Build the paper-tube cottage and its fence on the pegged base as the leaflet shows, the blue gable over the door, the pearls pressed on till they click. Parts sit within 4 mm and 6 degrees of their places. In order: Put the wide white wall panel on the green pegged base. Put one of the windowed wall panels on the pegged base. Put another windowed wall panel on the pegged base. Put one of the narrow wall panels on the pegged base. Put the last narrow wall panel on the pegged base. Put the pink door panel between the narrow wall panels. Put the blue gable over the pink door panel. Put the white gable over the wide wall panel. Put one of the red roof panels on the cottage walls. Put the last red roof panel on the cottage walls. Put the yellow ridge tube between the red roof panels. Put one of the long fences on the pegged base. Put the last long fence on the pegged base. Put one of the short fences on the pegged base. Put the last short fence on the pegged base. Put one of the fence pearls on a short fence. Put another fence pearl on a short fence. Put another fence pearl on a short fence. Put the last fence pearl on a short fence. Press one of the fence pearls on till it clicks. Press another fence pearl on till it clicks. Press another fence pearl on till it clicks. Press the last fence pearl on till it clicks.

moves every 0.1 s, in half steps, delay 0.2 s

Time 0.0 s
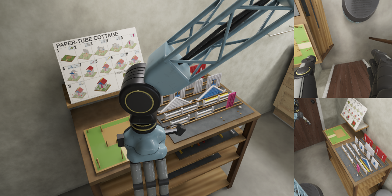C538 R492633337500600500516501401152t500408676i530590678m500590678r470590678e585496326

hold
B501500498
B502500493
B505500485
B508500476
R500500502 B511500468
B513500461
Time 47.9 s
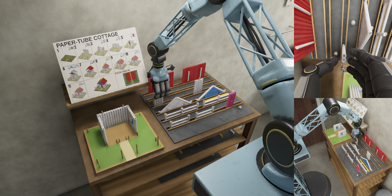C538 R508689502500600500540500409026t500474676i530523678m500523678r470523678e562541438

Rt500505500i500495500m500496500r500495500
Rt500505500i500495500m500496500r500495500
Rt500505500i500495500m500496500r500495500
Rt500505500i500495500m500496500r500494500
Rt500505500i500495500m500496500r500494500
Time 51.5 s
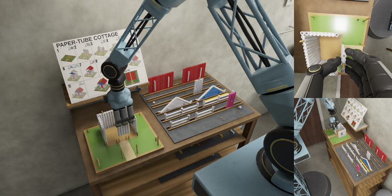C538 R460673431500600500540500408007t500485676i530513678m500514678r470512678e534517403

R459524483
R484524495
R496514498
hold
hold
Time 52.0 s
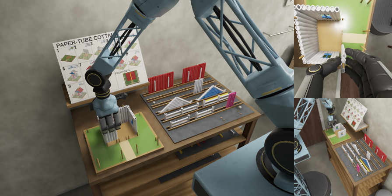C538 R448677426500600500540500409007t500485676i530513678m500514678r470512678e523524402

hold
R500500502
R498502506496498500500
R496506510494498498500
R496508512
R496508506498498498500
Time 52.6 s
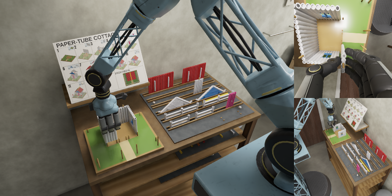C538 R447677426500600499541499409007t500485676i530513678m500514678r470512678e523524403

R498510502
R500512502
R500512502
R500512500
R500512500
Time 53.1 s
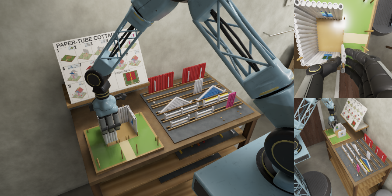C538 R447680427501600497542497409007t500485676i530513678m500514678r470512678e523528406

R500512502
R500510500
R502510500
R500512500
R500512500
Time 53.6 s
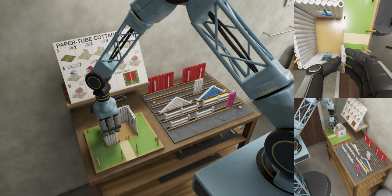C538 R447683427501600497542497409007t500485676i530513678m500514678r470512678e521529407

R500512500
R502512500
hold
hold
R500500500
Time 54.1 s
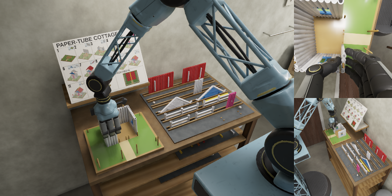C538 R447686428501600497542497409006t500485676i530513678m500514678r470512678e520531408

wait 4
Rt500512495i500492497m500493497
Rt500508497i500495498m500495498r500495498
Rt500502500i500499500m500499500r500499500
Rt500499500i500501500m500501500r500501500
hold
Rt500499500i500501500m500501500r500501500
Ri500501500m500501500r500501500
Rt500496500i500504500m500504500r500504500
Rt500492500i500508500m500507500r500509500
Rt500491500m500507500
Rt500494500m500504500
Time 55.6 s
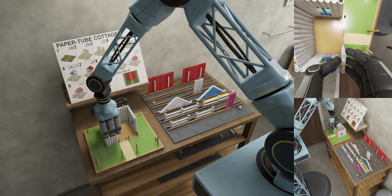C538 R447686428501600497542497409012t500482676i530516678m500517678r470515679e520531408

Rt500498500
hold
R500492500
R502466500
R508442504
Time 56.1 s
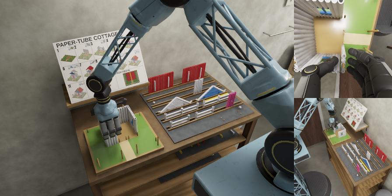C538 R447686428501600497542497409025t500475676i530523678m500523678r470523679e520531408

R527438517
R549450532
R574468545
R588480555
R596486561
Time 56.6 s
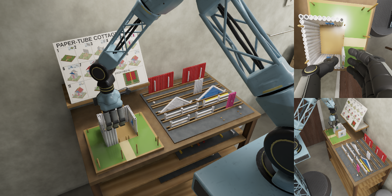C538 R453674432501600498542498409025t500475676i530523678m500523678r470523679e528524406

R596488563
R594488563500502500500e561480514
R594492563
R590494567
R590496569
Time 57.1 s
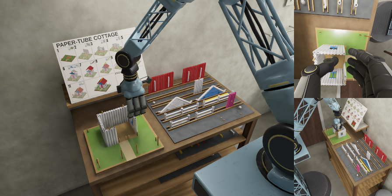C538 R478671447500600497541498409025t500475676i530523678m500523678r470523679e545517411

R589500571
R587502571
R585504575
R585506575502500500500
R585508575e543510522
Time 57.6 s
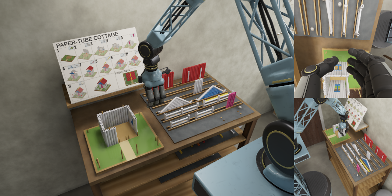C538 R500670465501600497541497409025t500475676i530523678m500523678r470523679e560516417

R583508575
R583508577502502500500
R585510577
R585508577
R583508575
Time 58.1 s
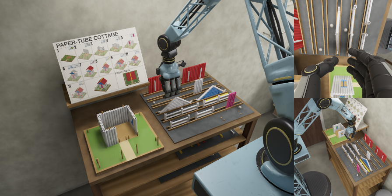C538 R522672484500600498541498409025t500475676i530523678m500523678r470523679e573520424

R583510577
R583508577e559532532
R583510577e581542535
R583508577502500500500e601552536
R585508577e611562536
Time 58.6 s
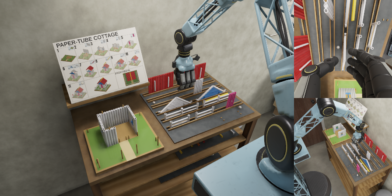C538 R541674501500600498540498409025t500475676i530523678m500523678r470523679e586527432

R583508577e609568532
R581508575e595568527
R577508571502502500500e581566521
R562506558e555548514
R543506538
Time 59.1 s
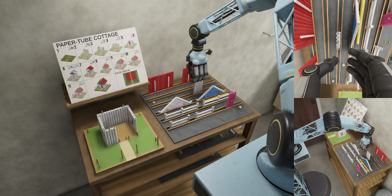C538 R565676523501600498540498409025t500475676i530523678m500523678r470523679e612543440

R519502519502500500500
hold
hold
hold
R500500500
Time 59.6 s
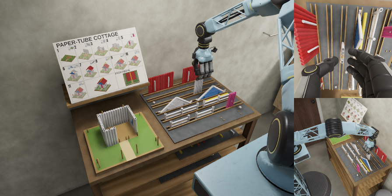C538 R572677530500600499540499408025t500475676i530523678m500523678r470523679e620550443

hold
hold
R498498498
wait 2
R500500500
hold
R500518502
R500542504
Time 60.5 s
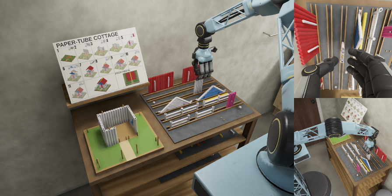C538 R572677530501600500540499408025t500475676i530523678m500523678r470523679e620550443

R500558504500498500500
R500556502
R500536500
hold
hold
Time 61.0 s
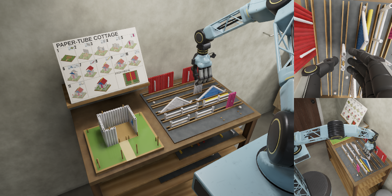C538 R572688530501600499541499409025t500475676i530523678m500523678r470523679e619556446

hold
Rt500502500i500499500r500498500
Rt500505500i500495500m500496500r500495500
Rt500506500i500494500m500495500r500494500
Rt500506499i500494499r500494499
Rt500506499i500494499m500495500r500494499
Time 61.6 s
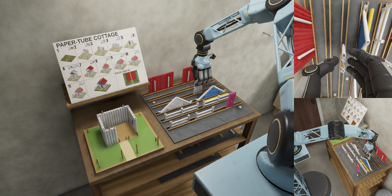C538 R572689530501600500541499409023t500476676i530522678m500522678r470521679e619557446

Rt500506500i500495500m500495500r500494500
Ri500496500m500495500r500495500
Rt500499500i500496500m500495500r500495500
Rt500502499i500499499m500499499r500499499
Rt500508497i500497499m500498499r500497499
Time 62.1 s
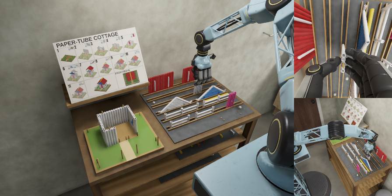C538 R572689530501600500541499409010t500483676i530514678m500516678r470514678e619556446

Rt500514495i500496498m500496498r500496498
Rt500515494i500494498m500494498r500494498
Ri500493497m500493497r500493497
R500482500r500492497
R500456500
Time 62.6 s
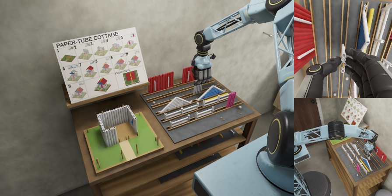C538 R572689530501600500541499409007t500485676i530514678m500515678r470513678e619557446

R494438488
R485438471
R468454447
R453472422
R445484406
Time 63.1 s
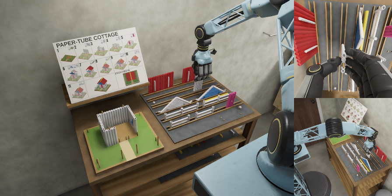C538 R571680529500600500540500409006t500485676i530513678m500515678r470513678e619549442

R442488402
R442488402
R444490400e479454471
R444490400
R444490400
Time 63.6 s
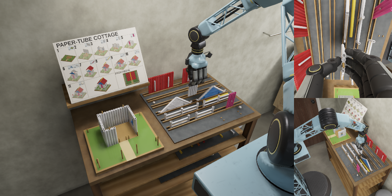C538 R558674506501600501541500409006t500485676i530513678m500515678r470513678e614534434

R440488402
R440488402
R441490404
R437492406
R431494410
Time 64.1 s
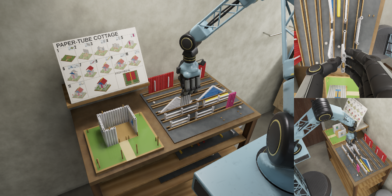C538 R543671481501600501541500409006t500485676i530513678m500515678r470513678e605522426

R423494417
R417498423
R411500429
R406502439
R402504445
